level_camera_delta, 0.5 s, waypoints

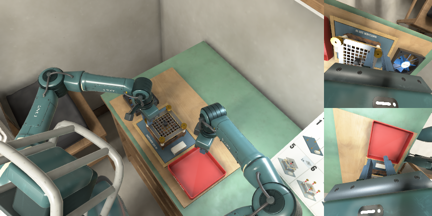R 127 887 408, 0 100 0, -48 -1 -88, 33. L -86 945 553, 1 100 0, -63 1 78, 22. Base. Camera 1854, -2 84 54, 100 3 0

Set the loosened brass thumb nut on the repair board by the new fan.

R500500500500500500500 L500500500499363500496 B500500500
